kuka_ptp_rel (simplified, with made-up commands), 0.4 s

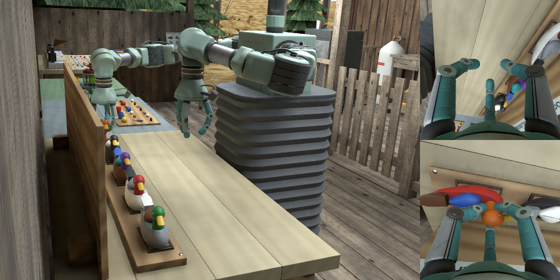R joints 84 22 -86 66 -130 109 119, 613 -158 90, 0 0 -100, 35 94 0, 15, tips 0 -14 145, 14 9 145, -13 8 146. L joints 90 57 -79 115 -129 125 66, 437 293 184, 0 0 -100, 62 78 0, 43, tips 0 30 147, 26 -15 146, -25 -14 146. Torso joints 402. Base. Camera 830 1422 507, -36 -89 -28, -93 36 4

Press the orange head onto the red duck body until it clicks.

R: PTP_REL {A1 -1.12, A2 -0.19, A3 0.07, A4 -0.56, A5 -0.25, A6 -1.09, A7 0.17}
R: GRIP(30.8)
L: PTP_REL {A1 0.00, A2 -0.07, A3 -0.04, A4 -0.14, A5 -0.01, A6 -0.01, A7 -0.06}
